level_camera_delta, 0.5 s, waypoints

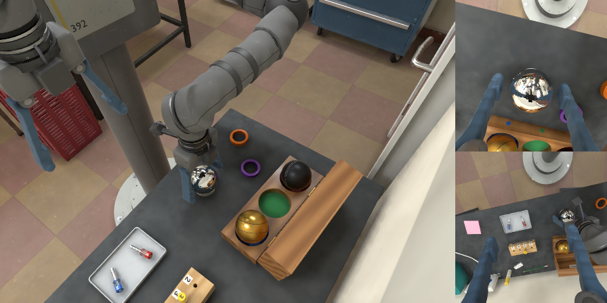R -242 382 312, 0 100 0, 63 0 78, 124. L -89 682 397, 0 100 0, 56 0 83, 100. Camera 724, -3 82 57, 100 4 0

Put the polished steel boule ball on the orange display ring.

R500500500 L500501500500500501460
